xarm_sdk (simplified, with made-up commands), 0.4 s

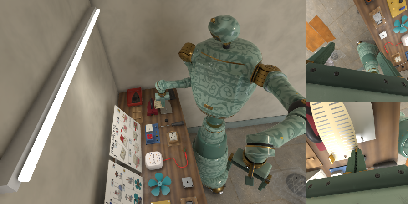R 160 -386 962, -1 -1 -100, -70 72 0, 2. L 548 365 1314, 0 0 -100, 0 -100 0, 110. Base. Camera 969 378 2037, -50 -54 -68, -66 74 -11
right.set_servo_cartesian([159.6, -385.7, 961.6, 179.8, -0.8, -135.9])
right.set_gripper_position(14)
left.set_servo_cartesian([547.8, 364.9, 1313.8, 180.0, -0.1, 0.0])
left.set_gripper_position(850)
base.move(0.0, 0.0, 0.0)

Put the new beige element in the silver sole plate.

right.set_servo_cartesian([153.9, -382.1, 927.3, 179.9, -0.8, -136.3])
right.set_gripper_position(0)
left.set_servo_cartesian([548.3, 364.3, 1314.0, 180.0, -0.1, 0.0])
